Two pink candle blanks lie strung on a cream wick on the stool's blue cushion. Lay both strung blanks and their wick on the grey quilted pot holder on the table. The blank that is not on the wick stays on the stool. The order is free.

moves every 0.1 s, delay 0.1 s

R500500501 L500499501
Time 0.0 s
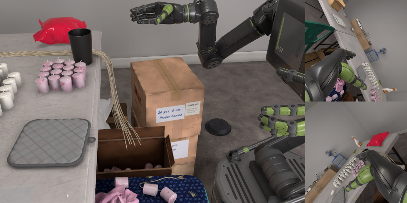C533 R498580497425512435434496575096t515488623i521606624m504606625r487607622l472604602e566638549 L560570363412503548546480586096t515512623i521394624m504394625r487393622l472396602e632639367

Lt500501499i500498499
Lt500508497i500491496m500495498r500498499
R500499501 Lt499515492i500484491m500490494r500492495l499495497
Lt501520487i500479485m500482487r500485490l499489492
Lt501516487i500484488m500482486r500483488l498483485
Lt500510491i500490490l499487488
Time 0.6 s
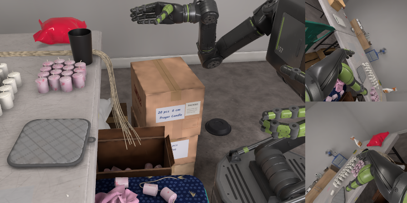C533 R498580497425512435434496575096t515488623i521606624m504606625r487607622l472604602e566638549 L560570363412503548546480586096t515527616i521380617m504383619r487385616l471390599e632639367

Lm500493495r500492494
Lt499501498i500498497r500494495l499496495
Lt500499501i500502501m500501501r500499499l500499498
L498503503498501499500t500495505i500506505m500505505r500505504l502504505
L495508506495503499500t500495505i500505504m500505504
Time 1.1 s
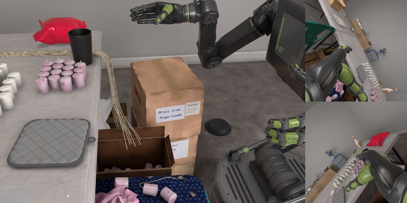C533 R498580497425512435434496575096t515488623i521606624m504606625r487607622l472604602e566638549 L560570363412503548546480586096t515536607i521371608m504370609r487370605l470378587e632639367

L493514509491504498500t500495504i500505504m500506504r500505504
L491519511488506497500t500496503i500504503m500505503r500503503
L489521512486507496500r500502502
L488521512486507496500t500497501
L489521513485507496500t500498501i500502501
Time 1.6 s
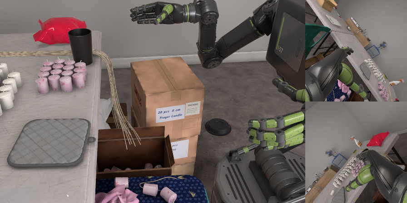C533 R498580497425512435434496575096t515488623i521606624m504606625r487607622l472604602e566638549 L556579367417516554554493584096t515529613i521379614m504378615r487377612l472382591e635642370

L489522513484508496500t500499500i500500501
L489520513484508496500t500499501i500502501
L489519512485508496500t500493504i500505502m500503501
L490519512485508496500t500488506i500508503m500504502
L490519512485508496500t500502498i500497499m500499500
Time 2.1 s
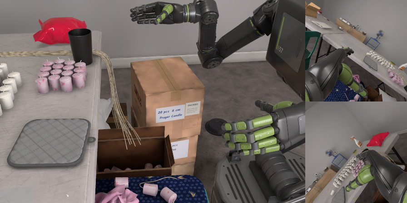C533 R498580497425512435434496575096t515488623i521606624m504606625r487607622l472604602e566638549 L550592374428538558566512575096t515525616i521382616m504380616r487378612l472382591e638644372

L490519513484508496500
L490519513484507496500t500508496
L489519512485507496500
L489519512485508495500
L490520513484508495500
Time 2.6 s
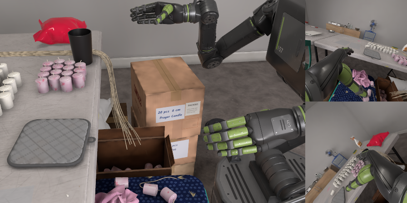C533 R498580497425512435434496575096t515488623i521606624m504606625r487607622l472604602e566638549 L545604380440560553577526558096t515527614i521379615m504379616r487378612l472382591e640642370

L490520513485508496500
L490520514485508496500
L489520514484508496500
L489520514484508496500
L489521514485508497500
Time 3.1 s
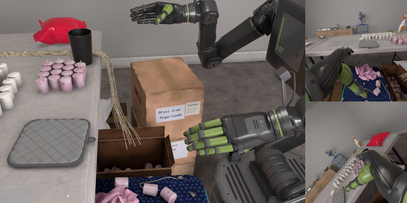C533 R498580497425512435434496575096t515488623i521606624m504606625r487607622l472604602e566638549 L539616386453578541587533537096t515527614i521379615m504379616r487378612l472382591e640637365

L489522515485507496500
L489522515485507496500
L489523515484508496500
L489525516485508496500
L488526516485508496500
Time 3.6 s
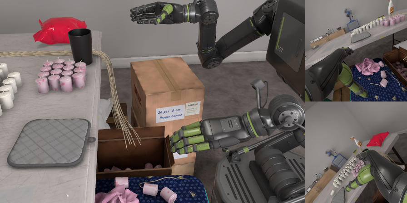C533 R498580497425512435434496575096t515488623i521606624m504606625r487607622l472604602e566638549 L533629393465591522593533514096t515527614i521379615m504379616r487378612l472382591e634633362

L488526516485508496500
L488528517484508497500
L488529518484508497500
L487531519485508496500
L486533519485508496500
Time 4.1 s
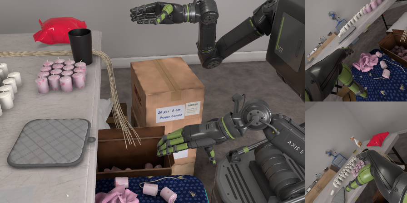C533 R498580497425512435434496575096t515488623i521606624m504606625r487607622l472604602e566638549 L527645401473596499596526491096t515527614i521379615m504379616r487378612l472382591e624635364

L486536519485508496500
L486538520484508496500
L486540521484508497500
L485541521485508497500
L487538519487507497500
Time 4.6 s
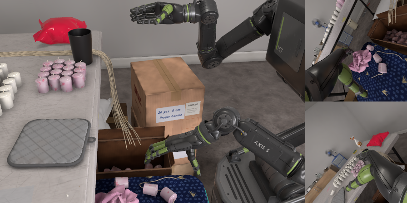C533 R498580497425512435434496575096t515488623i521606624m504606625r487607622l472604602e566638549 L518665410479594474595513470096t515527614i521379615m504379616r487378612l472382591e613641374

L489533516489506498500
L491526513492505498500
L493519510494503499500
L496512507496502500500
L498506503498501500500
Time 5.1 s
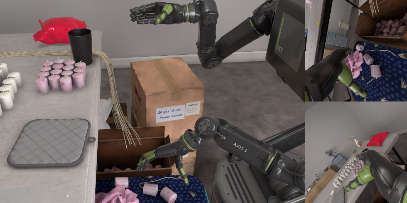C533 R498580497425512435434496575096t515488623i521606624m504606625r487607622l472604602e566638549 L512682417481589458592501460096t515527614i521379615m504379616r487378612l472382591e606646384

L500501501
hold
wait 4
L501498500
hold
hold
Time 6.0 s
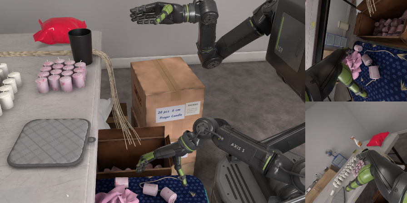C533 R498580497425512435434496575096t515488623i521606624m504606625r487607622l472604602e566638549 L512684418481588457591500459096t515527614i521379615m504379616r487378612l472382591e605646385

L500500500499500500500
L499504500497500501500
L498508501494500503500
L498516501493500503500
L498521501493501503500
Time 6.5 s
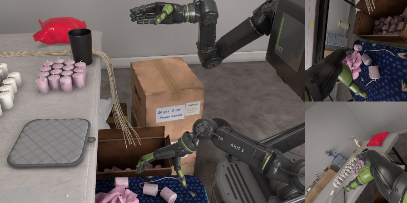C533 R498580497425512435434496575096t515488623i521606624m504606625r487607622l472604602e566638549 L511685418479586453591500459096t515527614i521379615m504379616r487378612l472382591e605647386

L499522501495500502500
L501519501
L501513500499500501500
L501509500
L501506501
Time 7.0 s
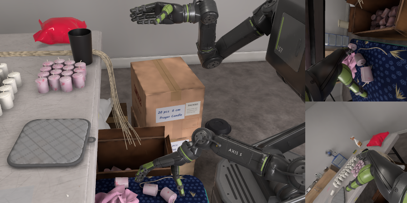C533 R498580497425512435434496575096t515488623i521606624m504606625r487607622l472604602e566638549 L510696418477581447591499459096t515527614i521379615m504379616r487378612l472382591e606650391

L501503500
hold
hold
L499501499499500501500t500497502i500507505m500506504r500507505l500505504
L498503499t500488507i500513508m500512508r500513508l500510508
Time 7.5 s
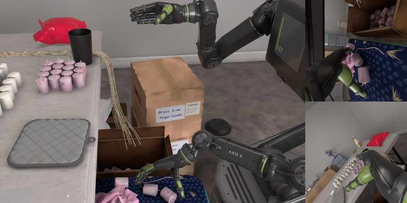C533 R498580497425512435434496575096t515488623i521606624m504606625r487607622l472604602e566638549 L510698418476581447591500459096t515527614i521379615m504379616r487378612l472382592e607651391

L498504500500499500500t500488507i500514508m500512508r500513508l500510508
L498504499i500514506m500512506r500513505l500511508
L498503499t500496502i500499499m500512502r500512502l501510507
L499503499500499501500t501506497m500512501r500512501l501508505
Lt501508495i500497499m500505500r500506500l500504502
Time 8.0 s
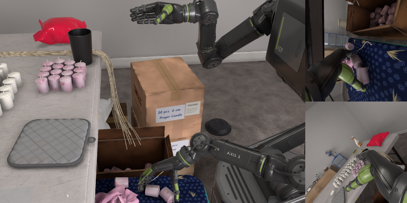C533 R498580497425512435434496575096t515488623i521606624m504606625r487607622l472604602e566638549 L509700417477581446592500460096t514516621i521393623m504399625r488399622l472399604e606651393

Lt501493502i500504502m500498500r500498500l500499500
Lt500482506i500509504m500498501
R501499500 Lt500475507i500512504m500502501
Lt501486503i500507502m500501500
Lt502491503m500501500r500501500l499500500
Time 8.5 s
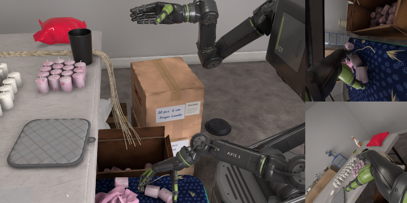C533 R498580497425512435434496575096t515488623i521606624m504606625r487607622l472604602e566638549 L509700417476581446592501461095t513508623i521396625m504402626r487400622l473401605e606651393

Lt502484504i500511502m500508499r500509500l500506503
Lt501484503i500512502m500509499
Lt501483503m500509500
L500501499500500499500t501482502i500509501
Lt502480502i500509501m500509500
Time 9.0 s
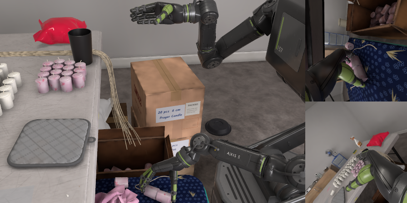C533 R498580497425512435434496575096t515488623i521606624m504606625r487607622l472604602e566638549 L509701417477581446592500461089t514506625i521402626m504403625r488408622l473408608e606651393

Lt502479503i500509502
hold
Lt501477503i500511502m501510500
L501501500
hold
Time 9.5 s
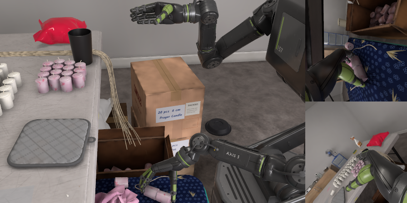C533 R498580497425512435434496575096t515488623i521606624m504606625r487607622l472604602e566638549 L509701417477581446592500461088t514506625i521403626m504403625r488408622l473408608e606651393

L501499500t502480502i499509501m500509500
L501497500t502482502i499508501m500508500
L501494499t502483502
L500491500t501484502i500507501
L500492500t500485502
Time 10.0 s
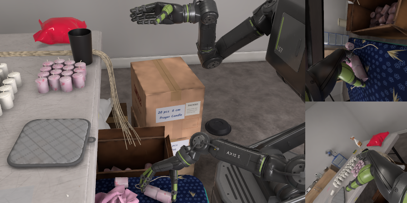C533 R498580497425512435434496575096t515488623i521606624m504606625r487607622l472604602e566638549 L509699417477581446592499461088t515506624i521403626m504403625r488408622l473408608e606651393

Lm500507500
Li500506501
hold
L500498500t500486502
L500491500499501501500
L500481500499502501500
L500471500498503501500
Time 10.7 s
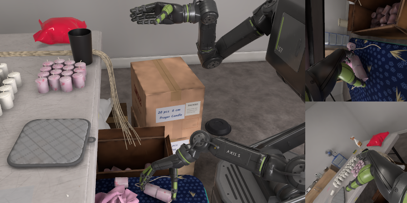C533 R498580497425512435434496575096t515488623i521606624m504606625r487607622l472604602e566638549 L509697417476580446592500460088t515506624i521403626m504403625r488408622l473408608e606650392

L499463500497503502500e494490488
L499455501497503502500
L498449500497504502500
L498447500497505502500
L498447499496504502500
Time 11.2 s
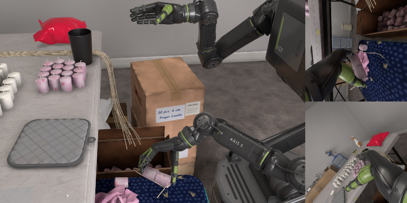C533 R498580497425512435434496575096t515488623i521606624m504606625r487607622l472604602e566638549 L508676417470577444589501454088t515506624i521403626m504403625r488408622l473408608e603645386

L497448500496504503500
L495447500497504503500
L493448499497504502500
L492447499497505502500
L490448499496505502500
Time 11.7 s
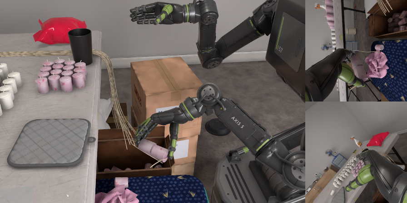C533 R498580497425512435434496575096t515488623i521606624m504606625r487607622l472604602e566638549 L506648417462572442585502447088t515506624i521403626m504403625r488408622l473408608e595637382

L487449499496504503500
L483450498497504503500e476474499
L480452498497504503500
L474456498497504503500
L468461498497505503500
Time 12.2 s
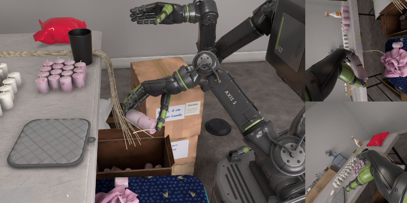C533 R498580497425512435434496575096t515488623i521606624m504606625r487607622l472604602e566638549 L497621416454566441580502440088t515506624i521403626m504403625r488408622l473408608e582625381

L461468498496505502500
L457475498496504503500
L453482498497504503500
L451488498498504503500
L450494497498504503500
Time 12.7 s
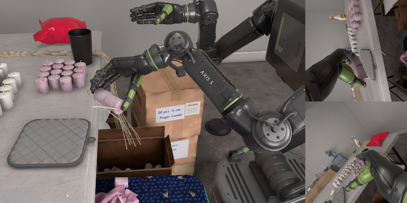C533 R498580497425512435434496575096t515488623i521606624m504606625r487607622l472604602e566638549 L475605415447561441575500433088t515506624i521403626m504403625r488408622l473408608e570612388

L450499495497504503500
L452507493497503503500
L457514491498503503500
L466520489498503502500
L475521488
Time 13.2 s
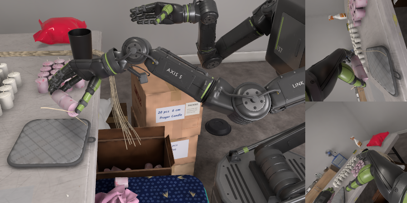C533 R498580497425512435434496575096t515488623i521606624m504606625r487607622l472604602e566638549 L448606412441557442570500429088t515506624i521403626m504403625r488408622l473408608e561600402

L483519489499501502500
L489515492
L495510495
L498504498
hold
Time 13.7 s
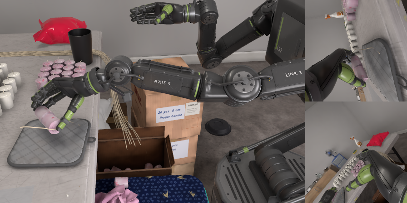C533 R498580497425512435434496575096t515488623i521606624m504606625r487607622l472604602e566638549 L438615407439555442569500428088t516506624i521403626m504403625r488408622l473408608e558595411

hold
hold
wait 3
L502499500
hold
hold
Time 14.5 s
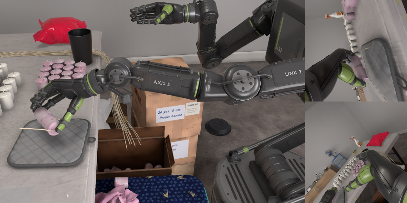C533 R498580497425512435434496575096t515488623i521606624m504606625r487607622l472604602e566638549 L438616407439555442569500428088t516506624i521403626m504403625r488408622l473408608e558595411

L502498500
hold
hold
hold
L502501500
L501503499
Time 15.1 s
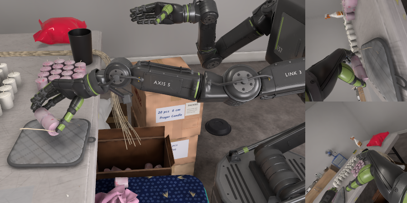C533 R498580497425512435434496575096t515488623i521606624m504606625r487607622l472604602e566638549 L438616407439555442569500428088t516506624i521403626m504403625r488408622l473408608e558595411

L501504499
L501503500
L501504499499500500500
L501504498
L501503499
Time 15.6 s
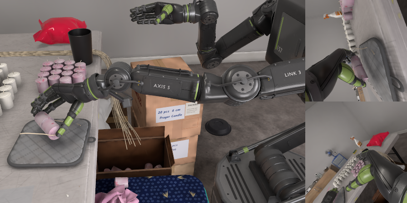C533 R498580497425512435434496575096t515488623i521606624m504606625r487607622l472604602e566638549 L438619406439554442569499428088t516506624i521403626m504403625r488408622l473408608e558595412

L501504499
L501504499
L501504498
L501504499
L501503500
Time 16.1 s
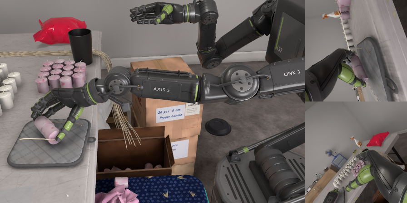C533 R498580497425512435434496575096t515488623i521606624m504606625r487607622l472604602e566638549 L437622405439554442569499428088t516506624i521403626m504403625r488408622l473408608e558595413

L502504501
L502504500
L502505500
L502505500
L502498500
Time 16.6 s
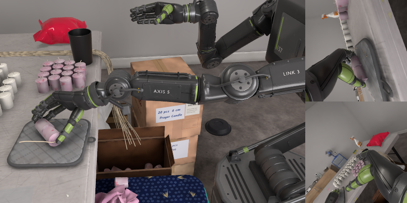C533 R498580497425512435434496575096t515488623i521606624m504606625r487607622l472604602e566638549 L437625406439554442569499427088t513506624i521403626m504403625r488408622l473408608e557596414

hold
hold
hold
hold
hold
L501499499
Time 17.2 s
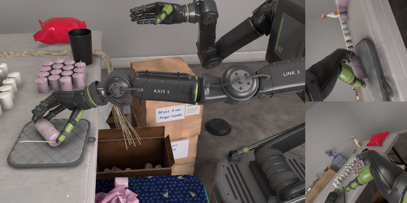C533 R498580497425512435434496575096t515488623i521606624m504606625r487607622l472604602e566638549 L438624406439554442569499428088t514506624i521403626m504403625r488408622l473408608e557596414

Lt501492501i499501500m500502500r500495500l500495498
Lt501503499i500492498m500492499r500487499l500489495
Lt501511496i500487496m500486497r500484497l500487493
Lt501512496i500488496m500487497r500486497
Lr500491498l500495497
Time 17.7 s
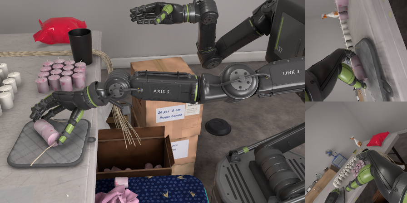C533 R498580497425512435434496575096t515488623i521606624m504606625r487607622l472604602e566638549 L437624405439554442569499427096t515513622i521393623m504392623r487394620l473397603e557595414

L502497500i500498499r500496499l499496497
L503493502
L505488503l499496498
L507481505
L509474507t500499500
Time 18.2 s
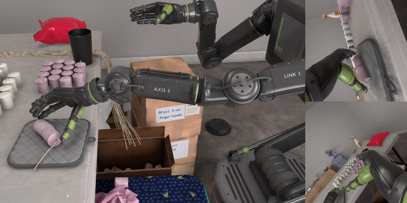C533 R498580497425512435434496575096t515488623i521606624m504606625r487607622l472604602e566638549 L438621406439554442569499428096t516518620i521389621m504388622r487388618l472393601e558597412

L511466510l500498498
L513461510l500499499
L516460510
L520462509
L523467506
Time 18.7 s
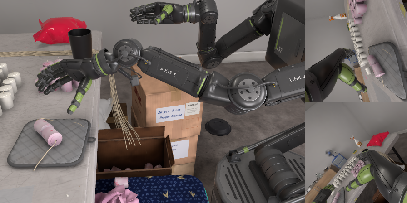C533 R498580497425512435434496575096t515488623i521606624m504606625r487607622l472604602e566638549 L445602411439554442569499428096t516517620i521389621m504388622r487388618l472391598e559597405

L524474505
L521480503
L517484503
L510490502
hold
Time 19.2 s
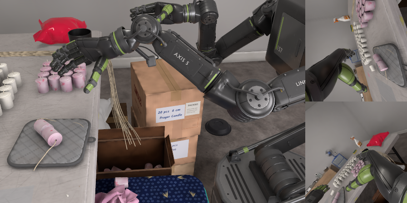C533 R498580497425512435434496575096t515488623i521606624m504606625r487607622l472604602e566638549 L456591413439554442569500428096t516517620i521389621m504388622r487388618l472391598e562598398

hold
L501499500
hold
hold
hold
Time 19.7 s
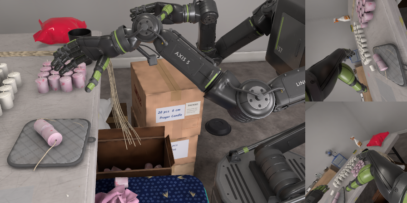C533 R498580497425512435434496575096t515488623i521606624m504606625r487607622l472604602e566638549 L456591413439554442569499428096t516517620i521389621m504388622r487388618l472391598e562598397

hold
hold
hold
hold
hold
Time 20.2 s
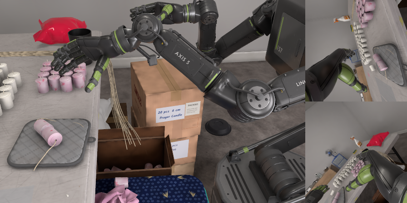C533 R498580497425512435434496575096t515488623i521606624m504606625r487607622l472604602e566638549 L456591413439554442569499428096t516517620i521389621m504388622r487388618l472391598e562598397

done
